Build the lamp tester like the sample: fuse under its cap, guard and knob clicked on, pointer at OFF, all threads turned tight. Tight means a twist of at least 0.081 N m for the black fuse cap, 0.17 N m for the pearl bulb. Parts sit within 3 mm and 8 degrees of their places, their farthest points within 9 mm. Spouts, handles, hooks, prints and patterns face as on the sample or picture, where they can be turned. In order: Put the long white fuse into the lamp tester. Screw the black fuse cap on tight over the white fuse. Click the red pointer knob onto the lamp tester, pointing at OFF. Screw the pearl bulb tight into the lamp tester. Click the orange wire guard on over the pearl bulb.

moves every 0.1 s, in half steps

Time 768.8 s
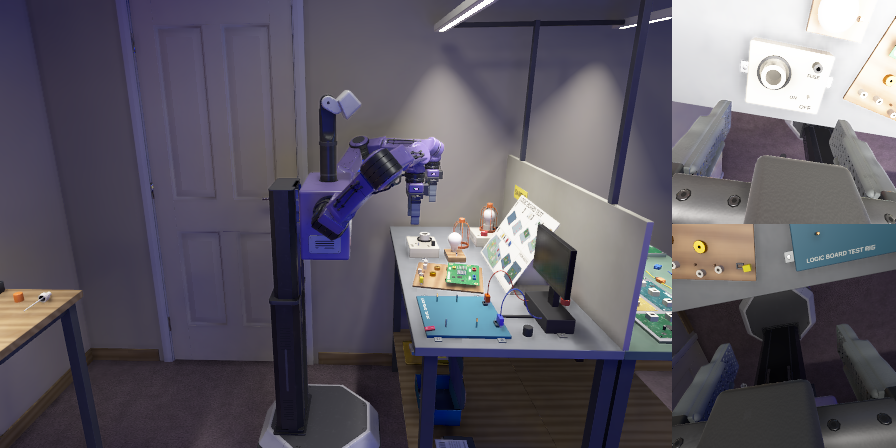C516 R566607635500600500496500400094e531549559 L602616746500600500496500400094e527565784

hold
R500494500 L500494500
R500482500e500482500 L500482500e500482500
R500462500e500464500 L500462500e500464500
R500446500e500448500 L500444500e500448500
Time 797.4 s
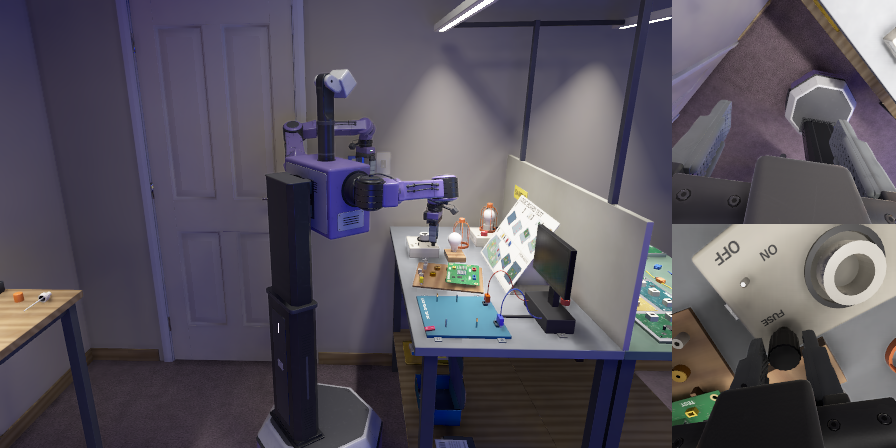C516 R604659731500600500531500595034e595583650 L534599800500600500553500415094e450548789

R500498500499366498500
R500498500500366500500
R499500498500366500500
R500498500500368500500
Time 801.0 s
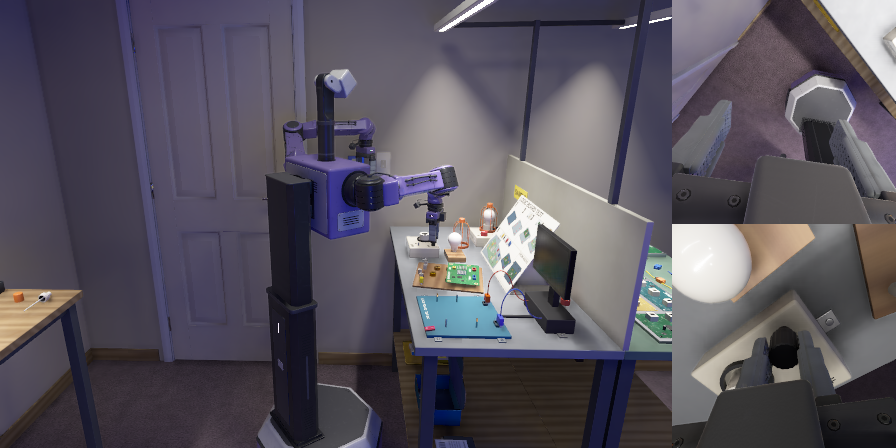C516 R604658731500600500444500417027e594576652 L534599800500600500553500415094e450548789

R498500501502634499500
R498500501502632499500
R498500501502632499500
R498500501502632499500
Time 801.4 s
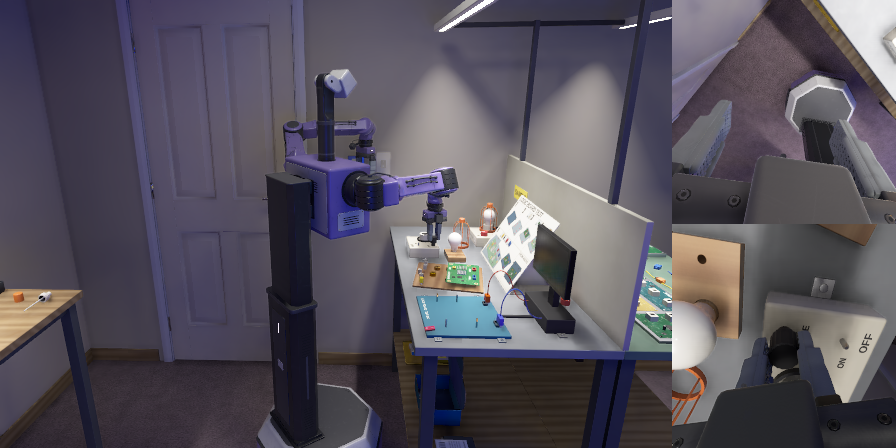C516 R604658731500600500404500471027e594577652 L534599800500600500553500415094e450548789

R498500501502632499500
R498500501502632499500
R500500500502632499500
R500500500502632499500
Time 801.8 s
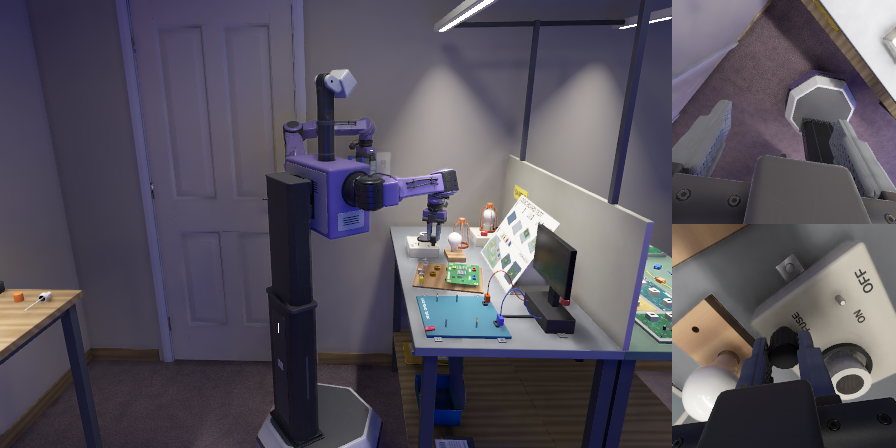C516 R604658731500600500417500556027e594579651 L534599800500600500553500415094e450548789

R500500500502632499500e502518493 Le500500500
R500500500502632499500
R500500500502634499500
R500500500500634500500
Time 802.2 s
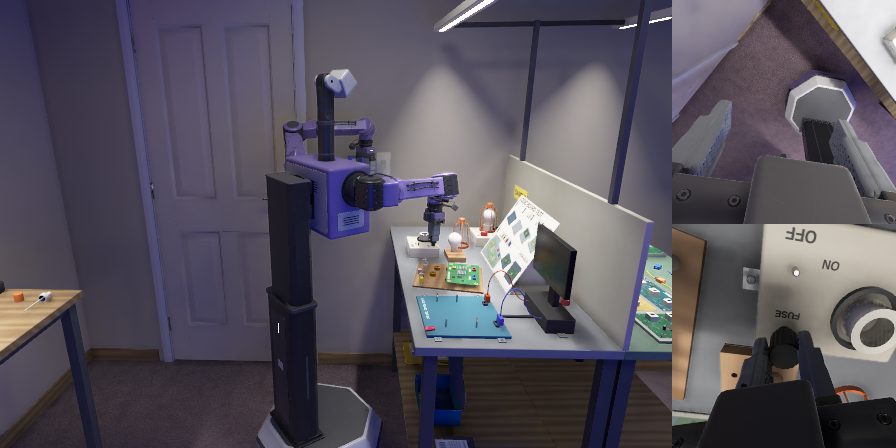C516 R604659731500600500481500598027e595581650 L534599800500600500553500415094e450548789

R500500500500634500500
R500500500500632500500
R500500500500632500500
R500500500500632500500
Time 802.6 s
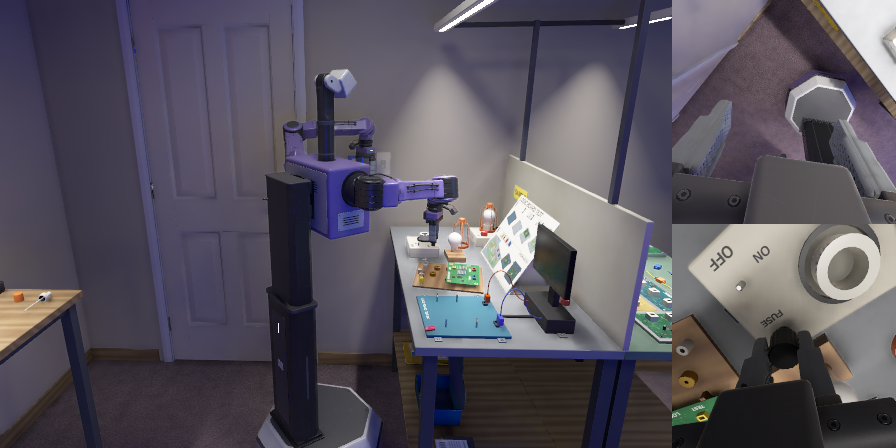C516 R604659731500600500547500588027e595583650 L534599800500600500553500415094e450548789

R500500500500632500500
R500500500500632500500
R500500500500632500500
R500500500502630499500
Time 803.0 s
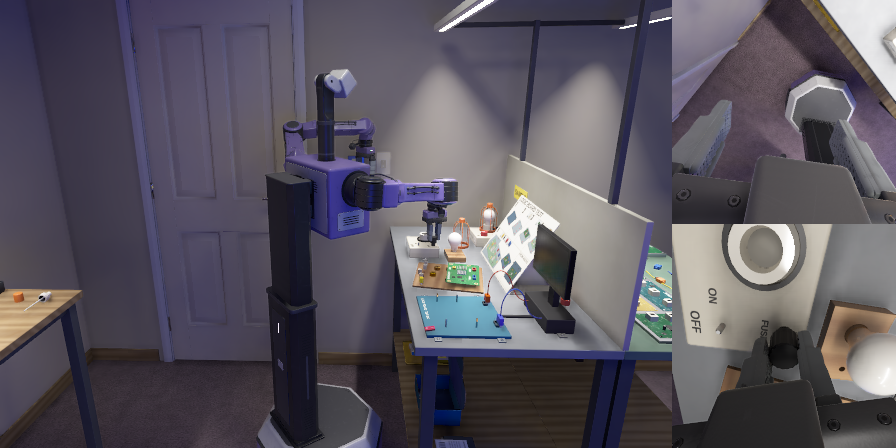C516 R604659731500600500596500529027e595586650 L534599800500600500553500415094e450548789

R500500500502614499500
R499500498500590500500
R499500498500556500500
hold
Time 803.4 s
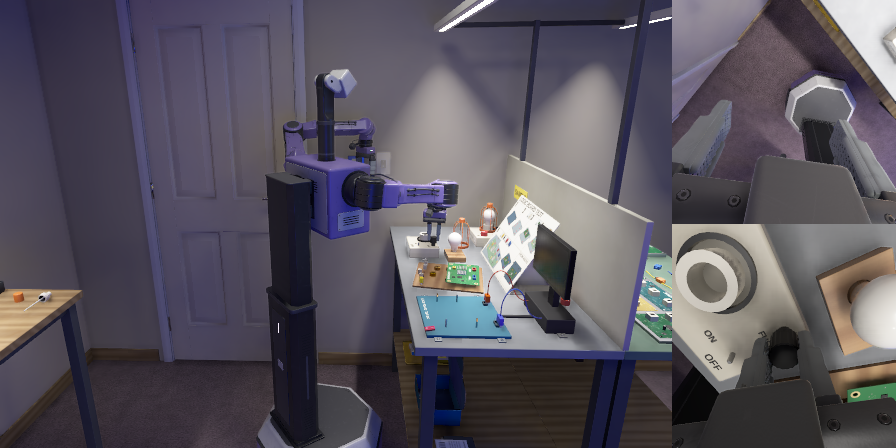C516 R604659731500600500595500470027e595588649 L534599800500600500553500415094e450548789

hold
hold
hold
R499500498500474500510
R499500498500444500508
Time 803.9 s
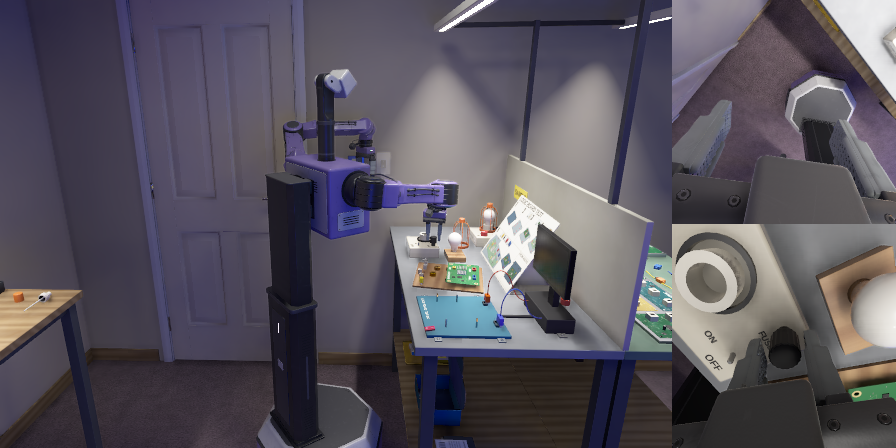C516 R604659731500600500597500475037e595588649 L534599800500600500553500415094e450548789

R500500500500410500500
R500500500500386500500
R501500502500374500500
R500498500500368500500
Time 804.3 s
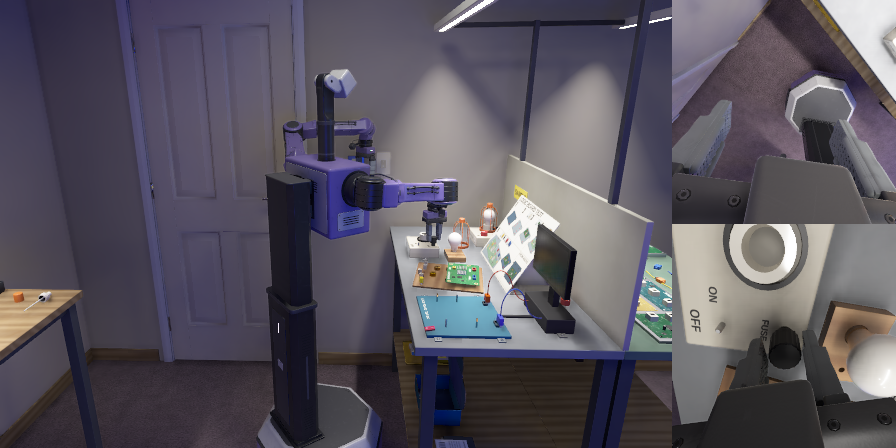C516 R604659731500600500592500540035e595586649 L534599800500600500553500415094e450548789

R500498500500368500500
R500498500500366500500
R500500500500368500500
R500500500500368500500
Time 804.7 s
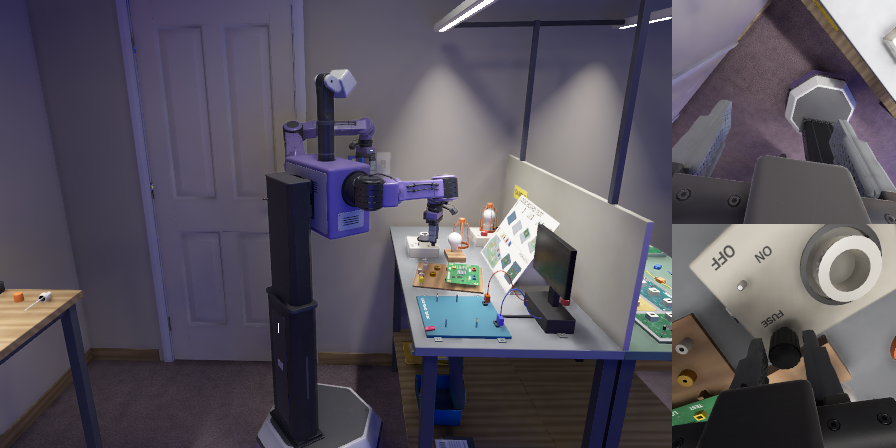C516 R604659731499600500537500593035e595583650 L533599800500600500553500415094e450548789

R502500499500368500500
R500498500500366500500
R500500500500366500500
R500500500500368500500
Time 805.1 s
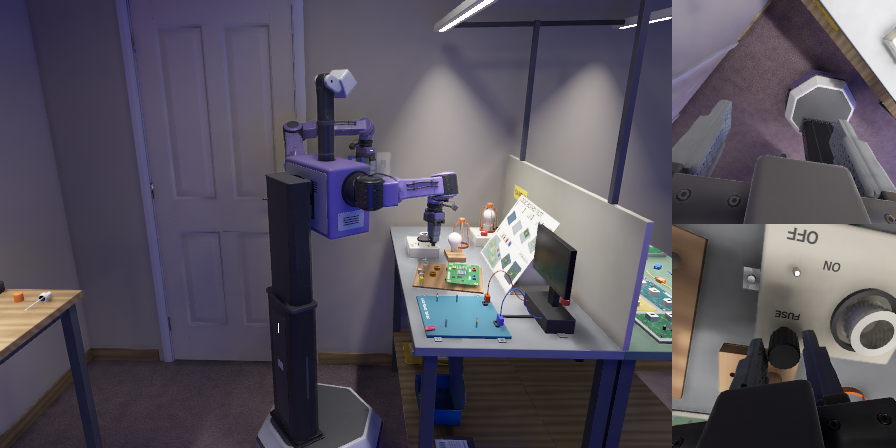C516 R604659731500600500460500592035e595581651 L534599800500600500553500415094e450548789

R500500500500368500500
R500498500500368500500
R500500500500366500500
R500500500500366500500
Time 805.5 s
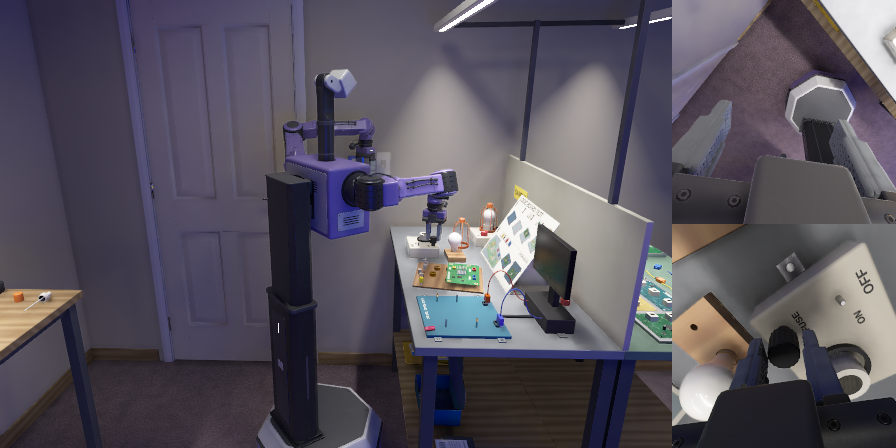C516 R604659731500600500411500546035e594579651 L534599800500600500553500415094e450548789

R499500498500366500500
R500498500500368500500
R500500500500368500500
R500500500500368500500
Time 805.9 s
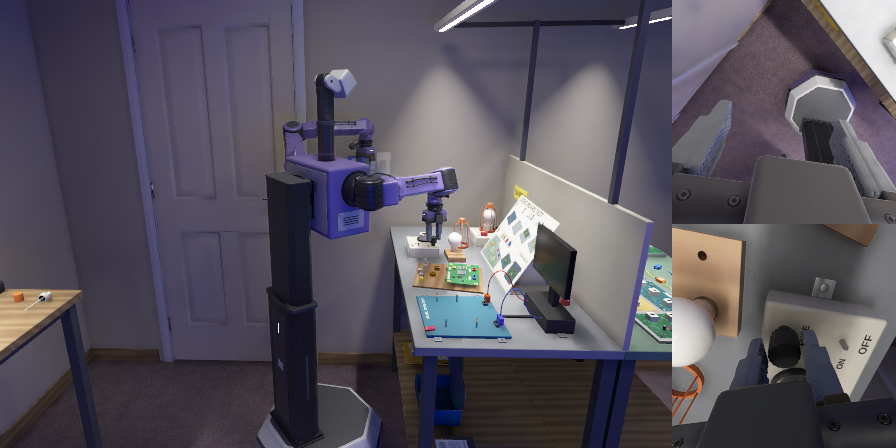C516 R604659731500600500408500460035e594577652 L534599800500600500553500415094e450548789

R500500500500368500500
R500498500500368500500
R502498499500366500500
R500498497498366501500
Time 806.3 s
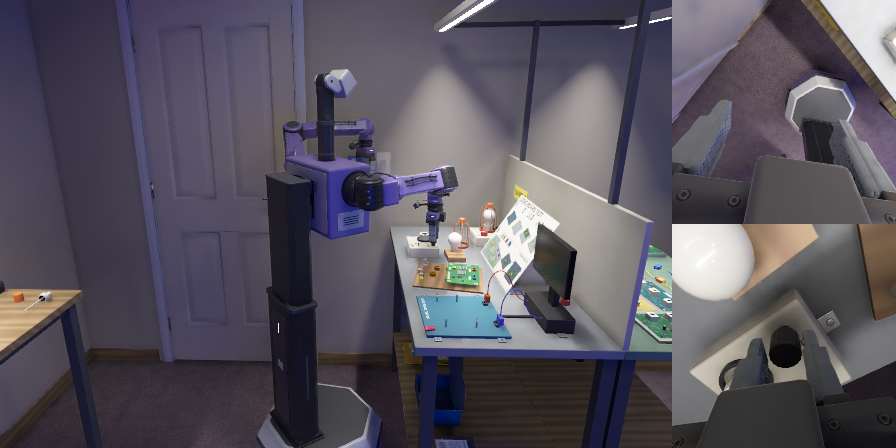C516 R604659731500600501464500407035e594576652 L534599800500600500553500415094e450548789

R499500498498366501500
R500500500499368498500
R500500500500368500500
R500500500500370500500
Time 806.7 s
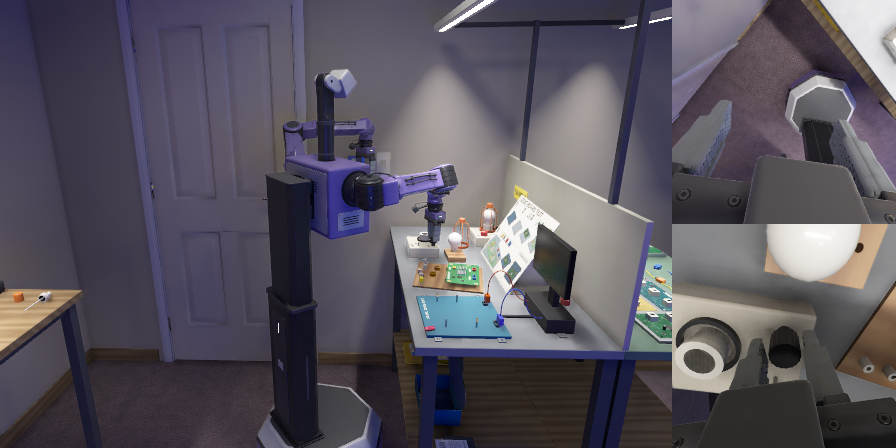C516 R604659731500600500540500408035e594575652 L534599800500600500553500415094e450548789

R500500500500386500500
R500500500500410500500
R500500500499444498500
hold
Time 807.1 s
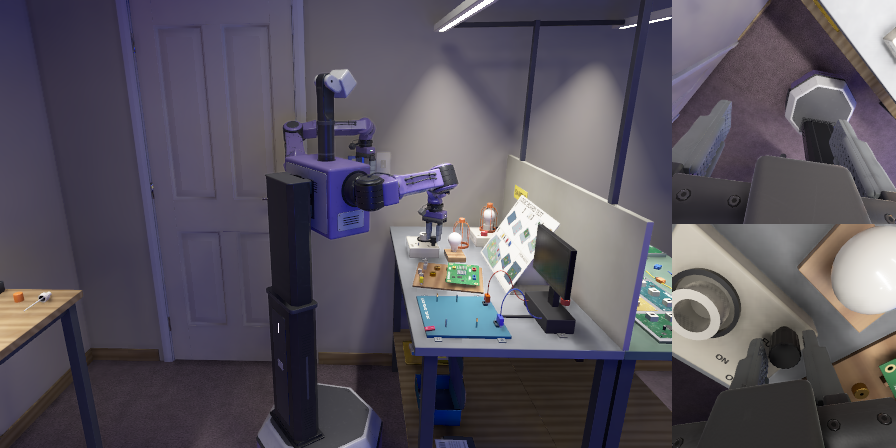C516 R604659731500600500579500439035e593575653 L534599800500600500553500415094e450548789

hold
hold
hold
R500500500500500500486
hold
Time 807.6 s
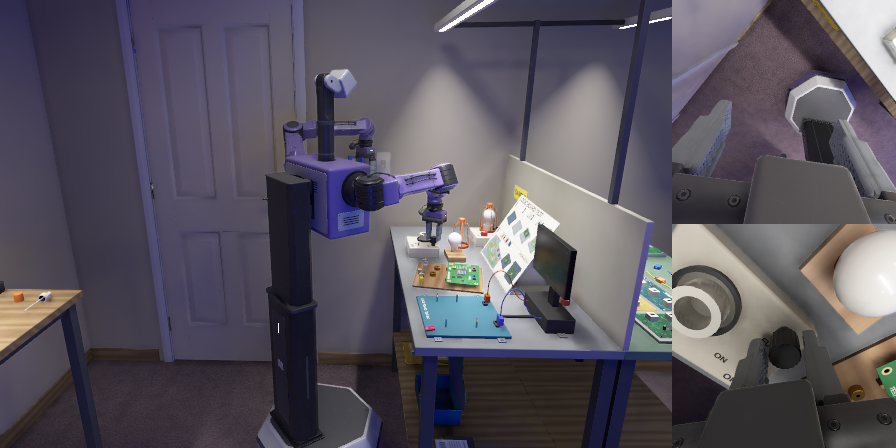C516 R604659731500600500580500440026e593574653 L534599800500600500553500415094e450548789

hold
hold
R499500498500514500500
R499500498500540500500
R499500498501572502500
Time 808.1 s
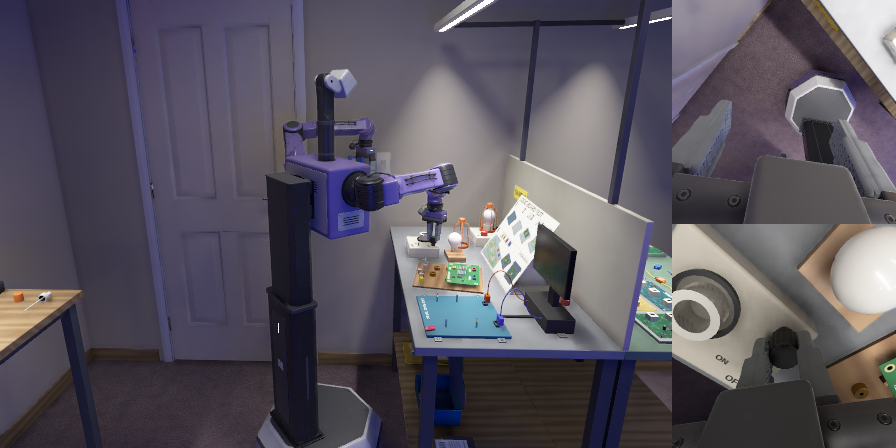C516 R604659731500600500575500434026e593574653 L534599800500600500553500415094e450548789

R499500498501602502500
R499500498501620502500
R499500498500630500500
R498500501501632502500
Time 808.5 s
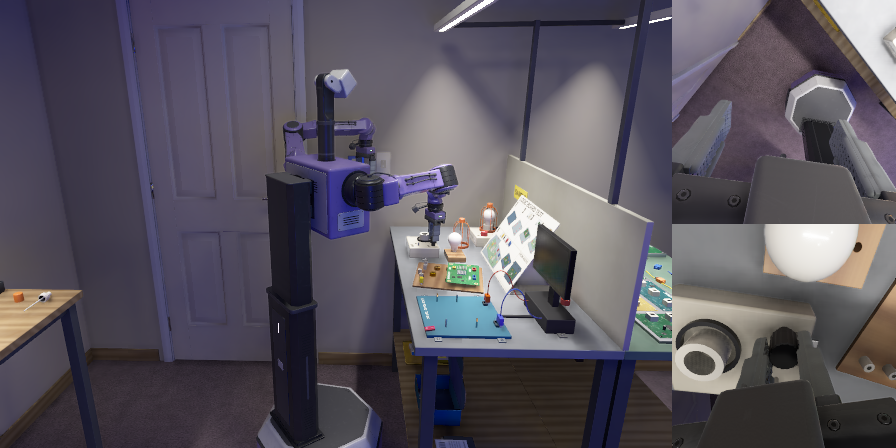C516 R604659731500600500520500402026e594575653 L534599800500600500553500415094e450548789

R498500501503632500500
R498500501502632499500
R498500501502632499500
R498500501502634499500
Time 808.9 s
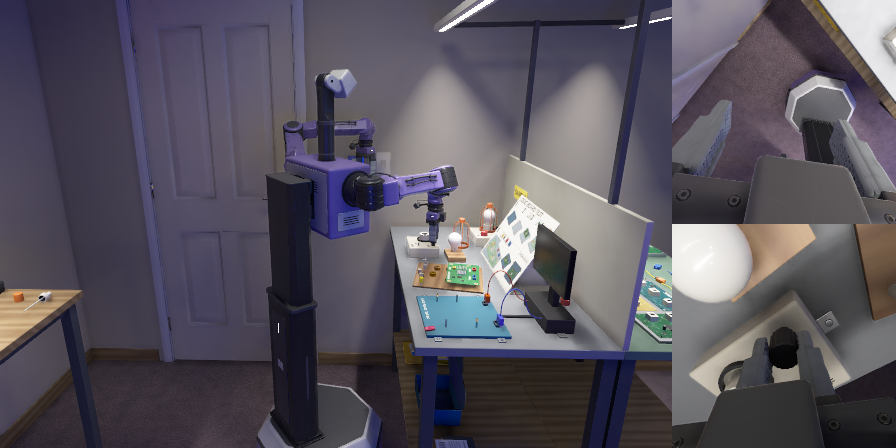C516 R604659731500600499445499416026e594576653 L534599800500600500553500415094e450548789

R498500501502634499500
R498500501502634499500
R498500501502632499500
R498500501502632499500
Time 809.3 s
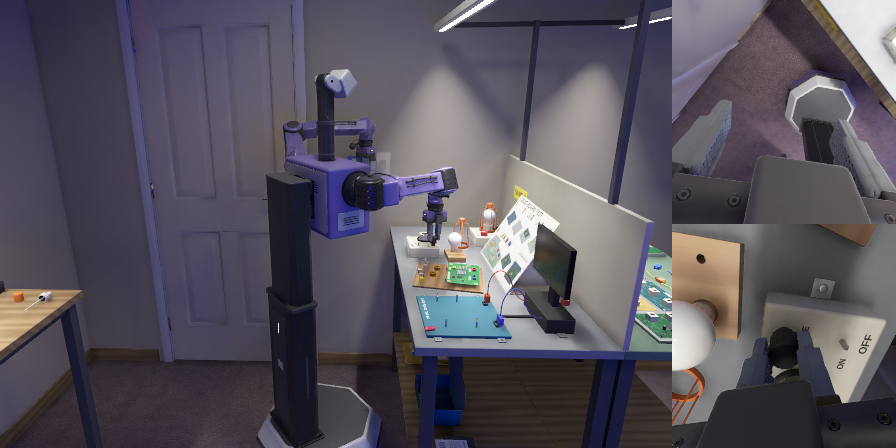C516 R604659731499600499402499480026e594578652 L534599800500600500553500415094e450548789

R500500500500632497500
R500500500500632497500
R500500500500632497500
R500500500500634497500
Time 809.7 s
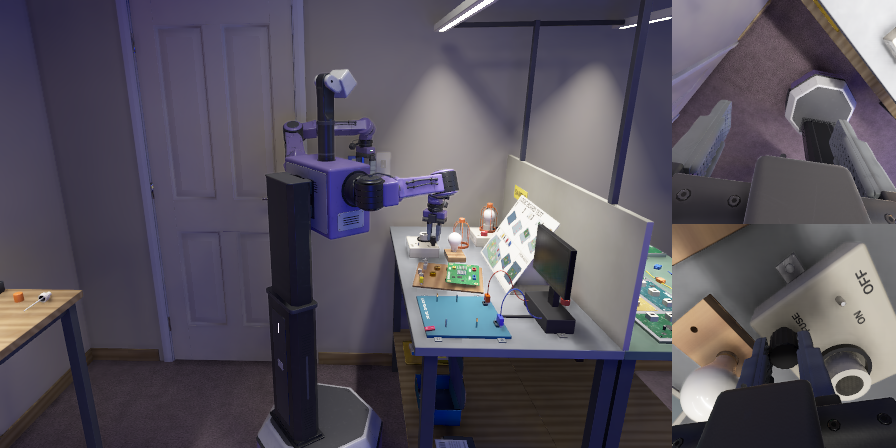C516 R604659731499600500416499555026e594579651 L534599800500600500553500415094e450548789

R500500500500634497500
R500500500499634498500e500516497 Le500500500
R500500500499632498500
R500500500500632500500
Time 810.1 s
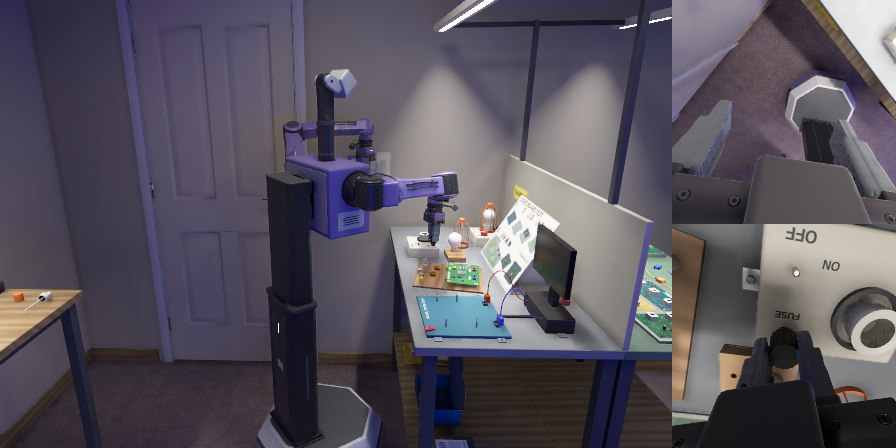C516 R604659731500600500471500596026e595581650 L534599800500600500553500415094e450548789

R500500500500632500500
R500500500500634500500
R500500500500634500500
R500500500500634500500
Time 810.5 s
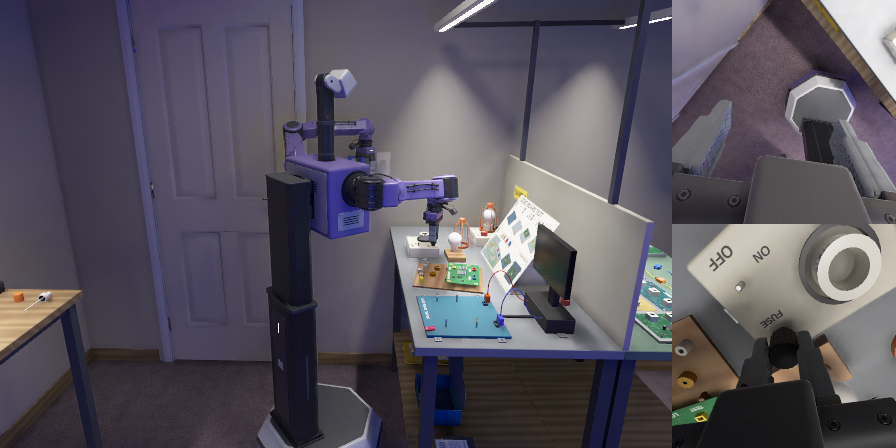C516 R604659731500600500555500583026e595583650 L534599800500600500553500415094e450548789

R500500500500632500500
R500500500500632500500
R500500500501632502500
R499500498501622502500
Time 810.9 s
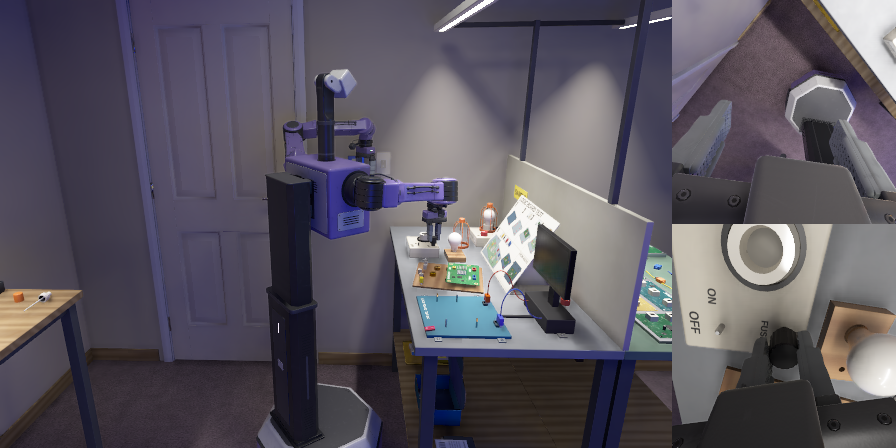C516 R604659731500600500598500520026e595586650 L534599800500600500553500415094e450548789

R499500498500604500500
R499500498500574500500
R499500498500540500500
hold
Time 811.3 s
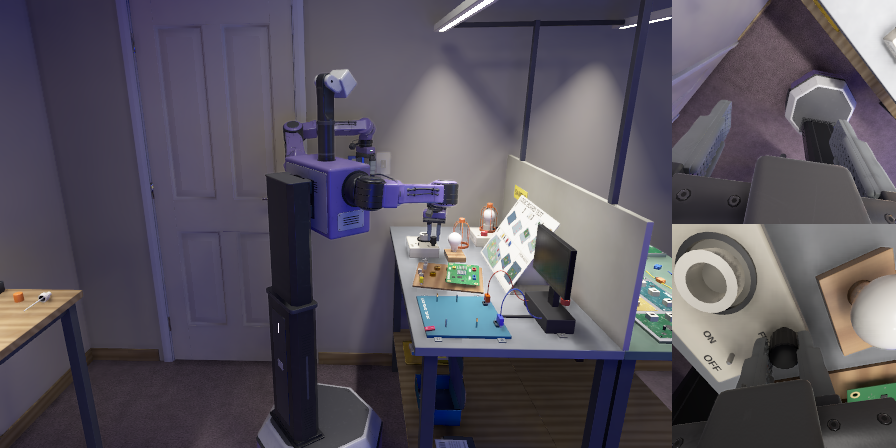C516 R604659731500600500596500470026e595588649 L534599800500600500553500415094e450548789

R499500498500504500500
hold
hold
hold
R499500498500474500510
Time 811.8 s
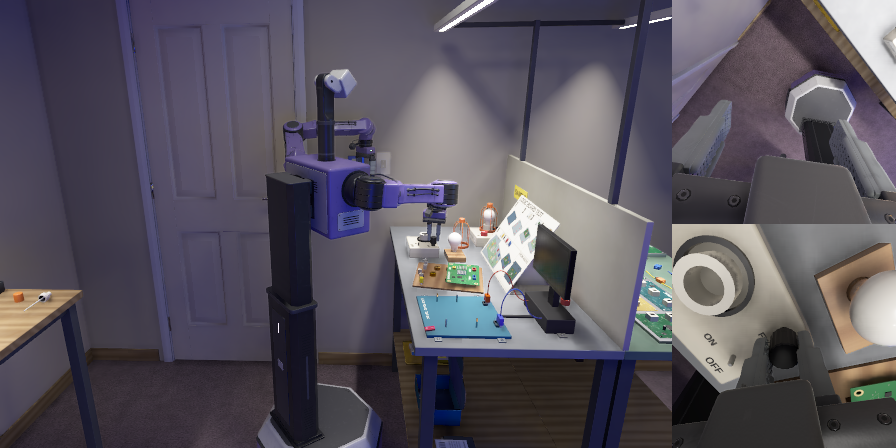C516 R604659731500600500595500469026e595588649 L534599800500600500553500415094e450548789

R499500498500446500508
R500500500500410500500
R500500500500388500500
R500498500500376500500
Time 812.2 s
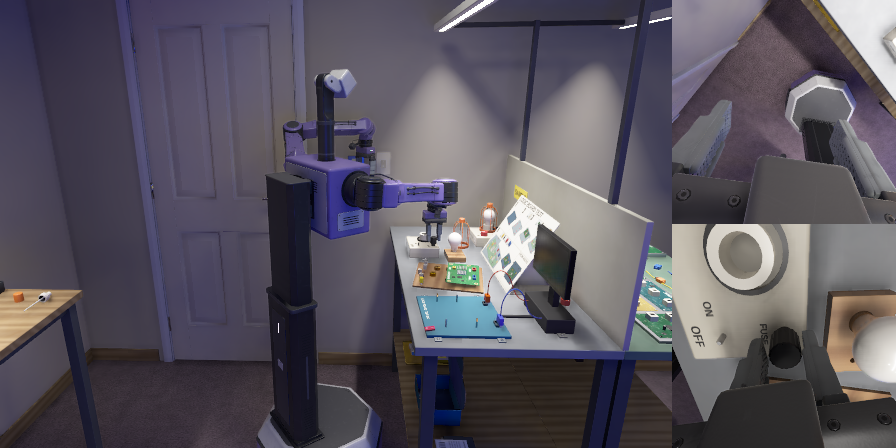C516 R604659731500600500598500520034e595586649 L534599800500600500553500415094e450548789

R500498500500372500500
R500498500500370500500
R500498500500372500500
R500500500500388500500
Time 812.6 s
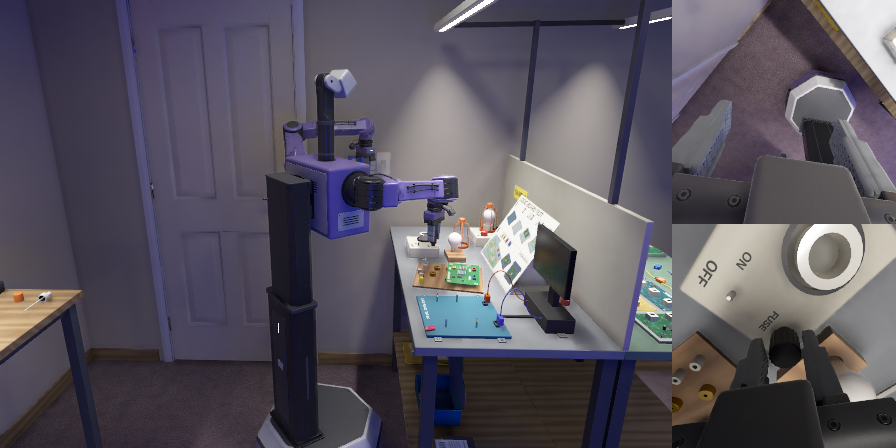C516 R604659731500600500557500582034e595584650 L534599800500600500553500415094e450548789

R500500500500412500500
R500500500500446500500
R500498500500474500500
hold
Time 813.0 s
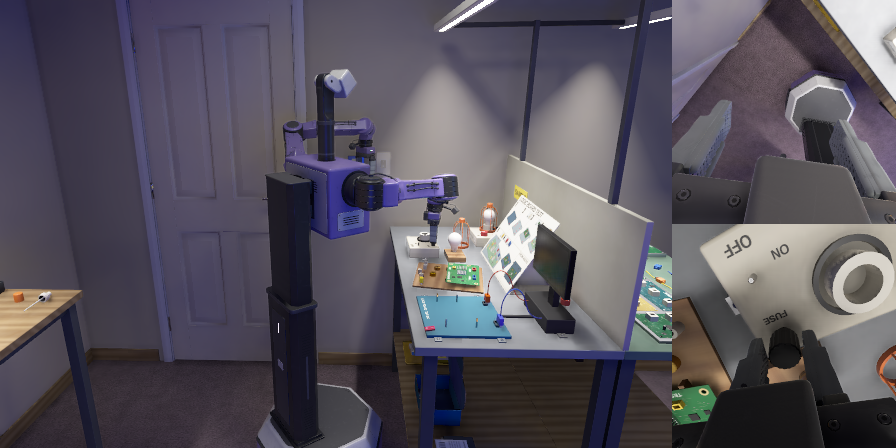C516 R604659731500600500529500596034e595582650 L534599800500600500553500415094e450548789

hold
hold
R500500500500500500487
hold
